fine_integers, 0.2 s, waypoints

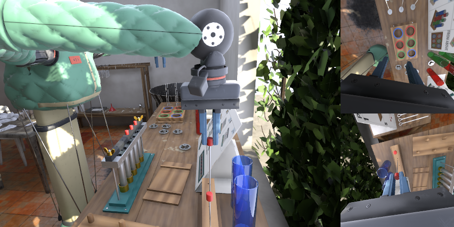R 905 -561 312, 0 0 -100, -99 -12 0, 12. L 464 433 369, 0 0 -100, 96 -27 0, 50. Camera 946 -962 510, -28 90 -32, 96 27 -7
90521,-56100,31176,-23476,20853,26,1232,46435,43275,36930,-25056,-18950,-9,5030

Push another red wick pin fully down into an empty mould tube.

86998,-54223,33313,-23466,20841,9,32,46446,43350,36864,-25174,-18869,40,5030
